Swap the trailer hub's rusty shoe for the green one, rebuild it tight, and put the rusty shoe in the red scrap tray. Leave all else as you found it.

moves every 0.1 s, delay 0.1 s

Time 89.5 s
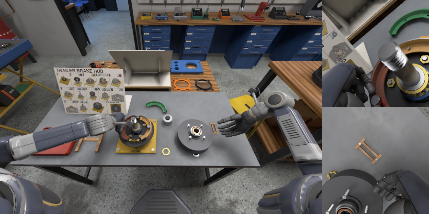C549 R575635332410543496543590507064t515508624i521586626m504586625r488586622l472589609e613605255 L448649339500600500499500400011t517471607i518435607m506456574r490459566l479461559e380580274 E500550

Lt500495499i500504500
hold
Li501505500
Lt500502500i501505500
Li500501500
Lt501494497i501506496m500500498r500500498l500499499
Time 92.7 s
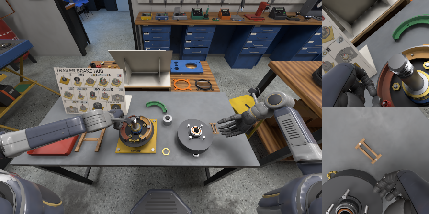C549 R575635332410543496543590507064t515508624i521586626m504586625r488586622l472589609e613605255 L448643339500600500499500400005t518467607i518441608m506455563r490457556l478458551e379575275 E500550

L493500490i501506497
L486501480t500494497
L479505470t499495497i501505497
L476511462e488497454
L477520460500499499500e492502450
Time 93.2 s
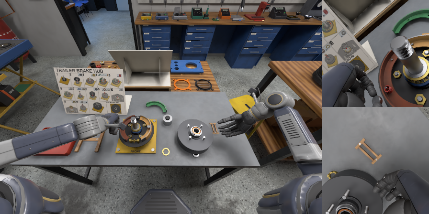C550 R575635332410543496543590507064t515508624i521586626m504586625r488586622l472589609e613605255 L442644331500600500499500400005t519467606i518441608m506455563r490457556l478458551e375575264 E500550

L481528462e497509451
L487534466i501506497
L491537470
L493538477
L495536484
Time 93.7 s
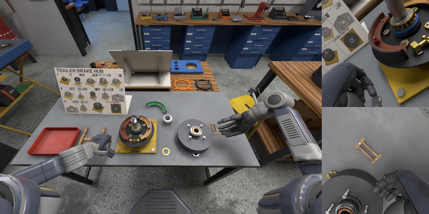C549 R575635332410543496543590507064t515508624i521586626m504586625r488586622l472589609e613605255 L433660312501600500500500400005t518467606i518440608m506455563r490457556l478458551e375581238 E500550

L498527491
L499516496t500497498i501504498
L499508499t500499499i500501499
Lt500501500i500499500
Lt500503500i500498500
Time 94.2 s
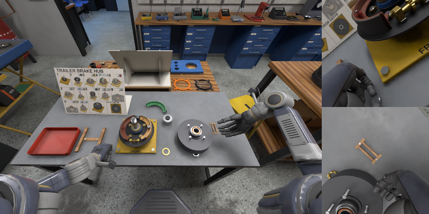C549 R575635332410544496543590507064t515508624i521586626m504586625r488586622l472589609e613605255 L432673308501600500500500400005t518467606i518440608m506455563r490457556l478458551e378589232 E500550

Lt500505502i499497500
Lt500505502i499496500
L500499499t500502500i500496500m500501502r500501502l500501501
Li500498500m500501506r500501504l501502503
L500498499t499499499m500500507l501502505
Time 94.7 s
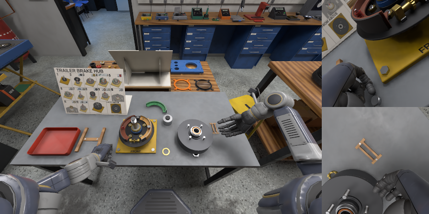C549 R575635332410544496543590507064t515508624i521586626m504586625r488586622l472589609e613605255 L432673308501600500500500400012t518472607i518435608m506455563r490458556l478459551e378590232 E500550

L499492499t499500500m500500506r500501506l500500504
L499485499m500500506l500500502
L500482499r500501505l500500502e494486505
L500483499r500500502
L500489499r500500502l500500502
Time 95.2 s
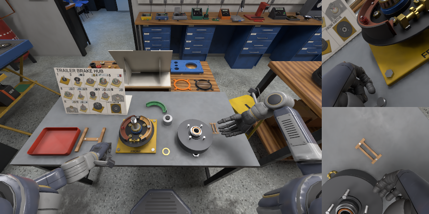C549 R575635332410543496543590507064t515508624i521586626m504586625r488586622l472589609e613605255 L432666308501600500500500400012t517472606i518435608m506456573r490460565l478460557e376584233 E500550

hold
Ll500500501
hold
L500498500t500497500i500503500l501501501
L501489506t500497499i500502499r500500499
L501478512t500497500i500502500r499500500
